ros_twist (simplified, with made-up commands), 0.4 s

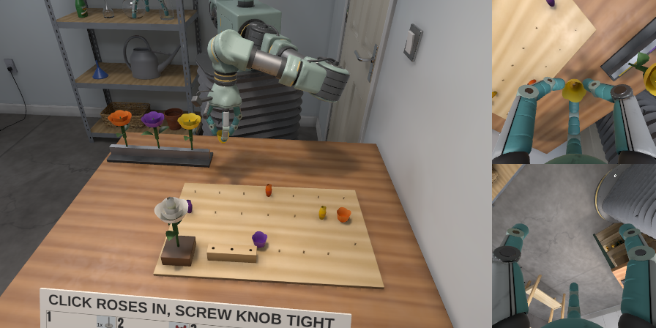R 348 -399 343, 0 0 -100, 0 100 0, 142, tips 0 -82 147, 71 41 147, -71 41 147. L 270 495 181, 9 2 -100, 76 -65 5, 32, tips 0 24 147, 21 -13 147, -21 -12 147. Base. Camera 492 1307 672, -28 -76 -58, -94 34 0

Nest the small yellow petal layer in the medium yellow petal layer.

right_twist: {linear: {x: 0.000, y: 0.000, z: 0.000}, angular: {x: 0.00, y: 0.00, z: 0.00}}
right_gripper: {position: 0.142}
right_thumb: {thumb_x: 0.000, thumb_y: 0.000, thumb_z: 0.000}
right_index: {index_x: 0.000, index_y: 0.000, index_z: 0.000}
right_middle: {middle_x: 0.000, middle_y: 0.000, middle_z: 0.000}
left_twist: {linear: {x: 0.073, y: -0.181, z: 0.075}, angular: {x: 0.01, y: -0.03, z: -0.67}}
left_gripper: {position: 0.017}
left_thumb: {thumb_x: 0.000, thumb_y: 0.000, thumb_z: 0.000}
left_index: {index_x: 0.000, index_y: 0.000, index_z: 0.000}
left_middle: {middle_x: 0.000, middle_y: 0.000, middle_z: 0.000}
cmd_vel: {linear: {x: 0.000, y: 0.000}, angular: {z: 0.000}}
